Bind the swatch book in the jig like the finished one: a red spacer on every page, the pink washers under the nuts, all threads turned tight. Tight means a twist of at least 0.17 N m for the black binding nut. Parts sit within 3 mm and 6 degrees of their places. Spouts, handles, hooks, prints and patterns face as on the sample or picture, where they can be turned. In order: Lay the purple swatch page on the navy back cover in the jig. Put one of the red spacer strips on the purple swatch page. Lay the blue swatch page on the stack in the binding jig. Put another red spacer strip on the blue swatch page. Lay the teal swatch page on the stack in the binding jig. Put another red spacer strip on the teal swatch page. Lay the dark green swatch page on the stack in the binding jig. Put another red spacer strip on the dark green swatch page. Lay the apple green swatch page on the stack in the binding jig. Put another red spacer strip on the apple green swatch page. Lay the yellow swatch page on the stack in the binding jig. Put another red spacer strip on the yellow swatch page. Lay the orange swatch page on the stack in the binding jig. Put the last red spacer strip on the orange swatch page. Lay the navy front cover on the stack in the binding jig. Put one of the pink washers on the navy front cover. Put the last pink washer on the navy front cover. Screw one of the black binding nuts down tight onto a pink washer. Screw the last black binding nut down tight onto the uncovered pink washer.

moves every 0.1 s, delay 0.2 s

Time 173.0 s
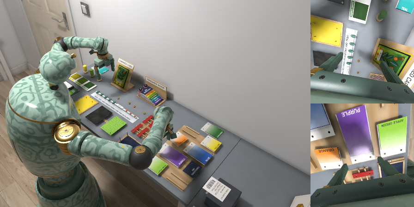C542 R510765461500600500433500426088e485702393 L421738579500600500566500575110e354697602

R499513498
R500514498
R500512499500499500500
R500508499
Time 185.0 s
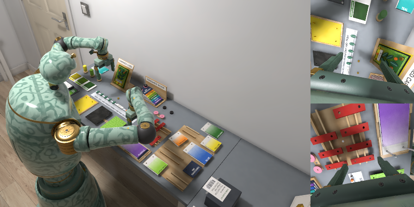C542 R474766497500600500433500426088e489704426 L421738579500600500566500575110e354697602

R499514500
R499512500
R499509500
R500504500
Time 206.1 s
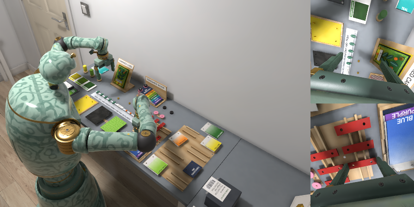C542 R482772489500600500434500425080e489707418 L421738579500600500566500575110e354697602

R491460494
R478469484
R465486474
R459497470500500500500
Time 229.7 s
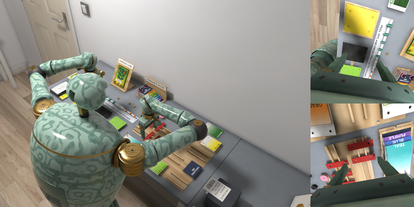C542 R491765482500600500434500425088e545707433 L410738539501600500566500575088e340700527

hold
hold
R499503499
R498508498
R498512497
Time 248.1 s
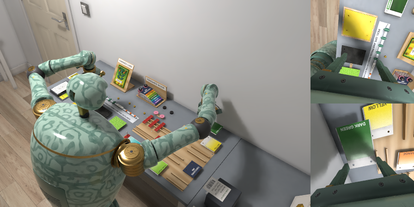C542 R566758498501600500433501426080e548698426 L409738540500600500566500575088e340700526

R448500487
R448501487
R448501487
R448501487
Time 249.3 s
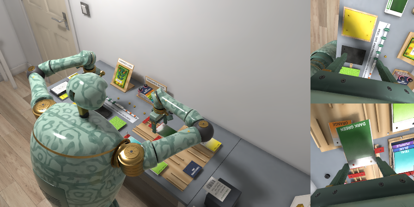C542 R500757482501600500433501425080e547700429 L409738540500600500566500575088e340700526

R449500488500499500500
R449500487
R450500487
R453500489501500501500
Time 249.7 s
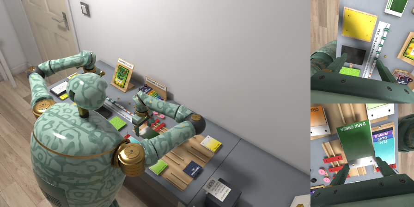C542 R478757477501600500434500425080e539702442 L409738540500600500566500575088e340700526

R464500492
R476500494
R489500497
hold
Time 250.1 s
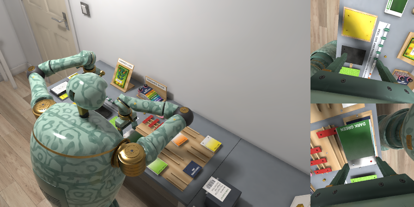C542 R460757473500600500434501425080e529704452 L409738540500600500566500575088e340700526

hold
hold
hold
hold
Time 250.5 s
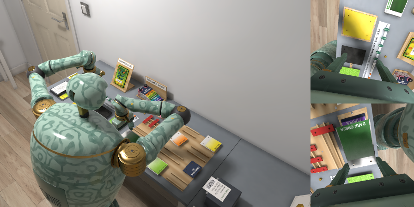C542 R459757472500600500434500425080e528704452 L409738540500600500566500575088e340700526

hold
R499500500
R497500501
R496501502500499500500
R496501503
R496501503
R496501502
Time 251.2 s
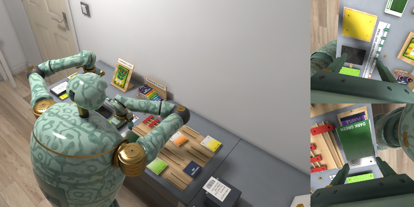C542 R458758473500600500435500424080e527704453 L409738540500600500566500575088e340700526

R497502501
R499504501
R500505500
R500505500
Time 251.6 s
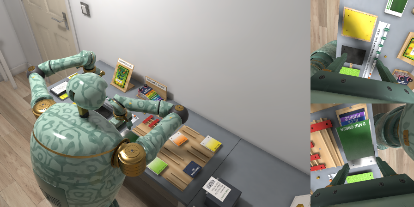C542 R456759474500600500435500424080e526705454 L409738540500600500566500575088e340700526

R500504499
R500504499
R500505499
R500505500
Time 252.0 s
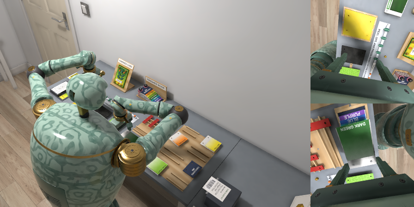C542 R456761474500600500435500424080e526706454 L409738540500600500566500575088e340700526

R500504500
R500504500
R500503499
hold
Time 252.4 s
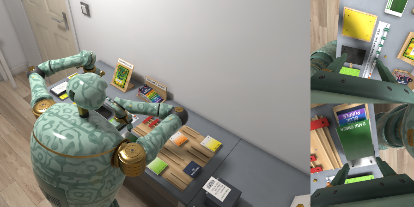C542 R456763474500600500435500424080e526708454 L409738540500600500566500575088e340700526

hold
hold
R499505500
R499510500
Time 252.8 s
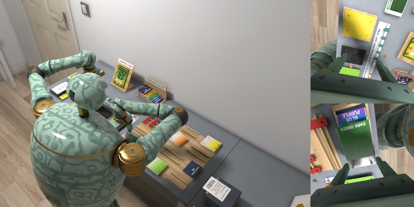C542 R456764474500600500435500424080e526708454 L409738540500600500566500575088e340700526

R500512499
R500511499500500500510
R500507499500500500508
hold
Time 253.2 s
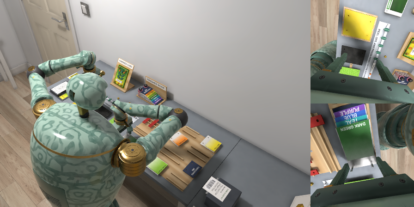C542 R456769474500600500434500424088e526711454 L409738540500600500566500575088e340700526

hold
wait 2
R500493500
R500486500
R500476500e500489501
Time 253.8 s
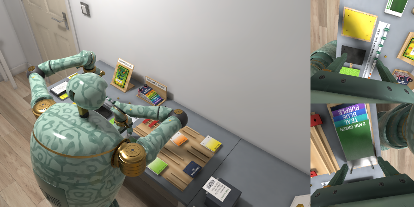C542 R456768474500600500434500424088e526711454 L409738540500600500566500575088e340700526

R500469500
R500473499
R500482499
R500491500
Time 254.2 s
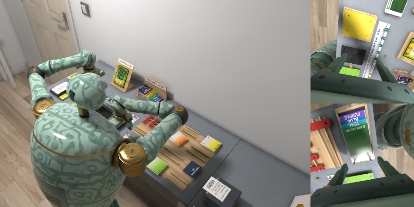C542 R456757474500600500435500424088e526705454 L409738540500600500566500575088e340700526

hold
hold
hold
B497501495
B489502481
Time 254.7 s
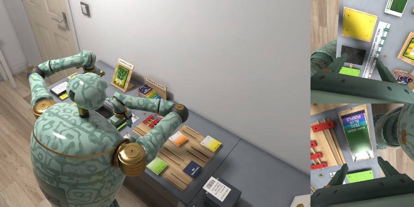C542 R456755474500600500435500424088e526703454 L409738540500600500566500575088e340700526

B480505463
R499499497 B474507452
B474507452
B480505463
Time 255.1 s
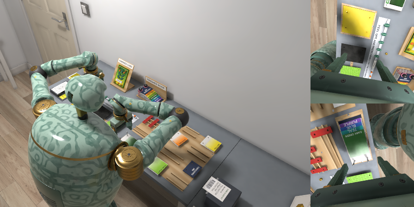C542 R457755467500600500429500429088e525703438 L415738536500600500571500570088e346700528

B490502482
hold
hold
hold
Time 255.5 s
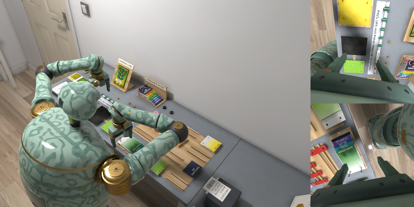C542 R457755457500600500423500436088e523703427 L422738530500600500577500564088e351700528

hold
hold
hold
R506500502500499500500
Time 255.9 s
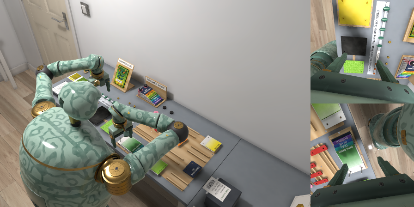C542 R458755458500600500423500436088e523703427 L422738530500600500577500564088e351700528

R515501505
R528503509500497500500
R538504513500496500500
R544504516500495500500
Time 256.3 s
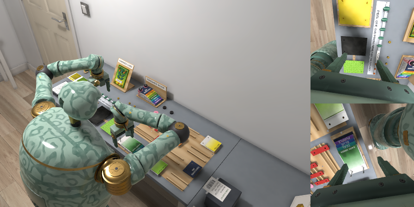C542 R462756459500600500424500435088e526703423 L422738530500600500577500564088e351700528

R546504517500495500500
R547504516500495500500
R546505516500495500500
R543508516500496499500
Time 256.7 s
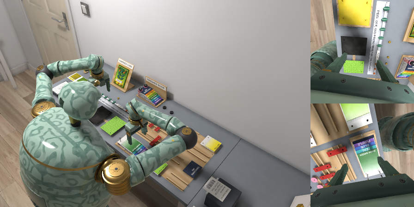C542 R484758467499600500430499429088e533701414 L422738530500600500577500564088e351700528

R538511514500496499500
R524514508
R510514503
R502509501
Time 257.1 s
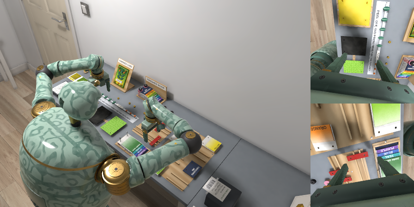C542 R499762473500600500434499425088e535702410 L422738530500600500577500564088e351700528

hold
hold
R499499499
hold
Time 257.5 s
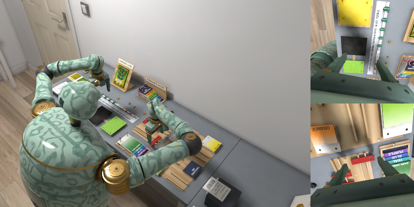C542 R500765473500600500434500425088e535703410 L422738530500600500577500564088e351700528

hold
R499504500
R499509500
R498512500
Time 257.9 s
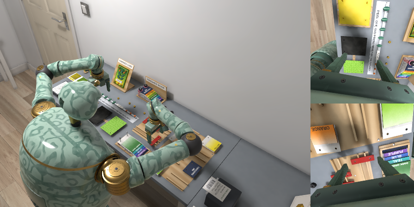C542 R500766473500600500434500425088e535703410 L422738530500600500577500564088e351700528

R498513500
R499512500
R500509500
hold
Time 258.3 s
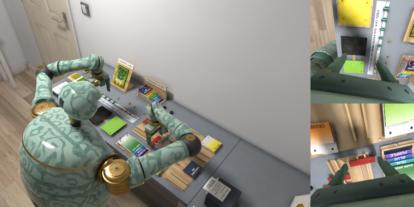C542 R500771473500600500434500425088e535706411 L422738530500600500577500564088e351700528

hold
R499499500500499500488
hold
hold
